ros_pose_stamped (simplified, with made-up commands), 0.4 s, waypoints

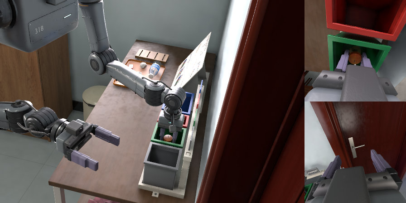R 438 -246 1168, 100 0 -4, 0 -100 0, 94. L 467 176 892, -1 0 -100, 97 24 -1, 39. Base. Camera 775 -765 1797, -31 74 -59, 89 44 9
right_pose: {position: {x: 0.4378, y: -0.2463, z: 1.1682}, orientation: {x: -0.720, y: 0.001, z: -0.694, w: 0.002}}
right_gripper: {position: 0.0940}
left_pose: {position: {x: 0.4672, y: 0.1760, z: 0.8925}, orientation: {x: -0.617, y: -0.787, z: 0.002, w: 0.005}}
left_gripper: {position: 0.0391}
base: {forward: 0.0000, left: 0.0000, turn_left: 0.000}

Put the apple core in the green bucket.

right_pose: {position: {x: 0.4380, y: -0.2463, z: 1.1683}, orientation: {x: -0.720, y: 0.001, z: -0.694, w: 0.002}}
left_pose: {position: {x: 0.4670, y: 0.1769, z: 0.8529}, orientation: {x: -0.617, y: -0.787, z: 0.000, w: 0.004}}
left_gripper: {position: 0.0297}
base: {forward: -0.0002, left: -0.0003, turn_left: 0.000}
